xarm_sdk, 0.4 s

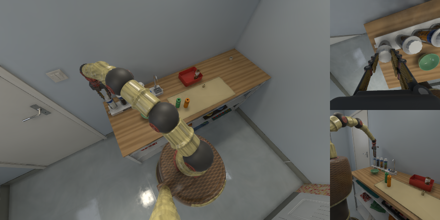R 763 306 228, 0 0 -100, -24 -97 0, 40. Base. Camera 37 165 1054, 41 -23 -88, -48 -88 1
arm.set_servo_cartesian([763.2, 306.3, 228.5, 179.9, 0.1, -13.9])
arm.set_gripper_position(255)
base.move(0.0, 0.0, 0.0)

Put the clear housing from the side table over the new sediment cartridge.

arm.set_servo_cartesian([763.9, 305.9, 226.3, 180.3, 0.2, -49.0])
arm.set_gripper_position(7)
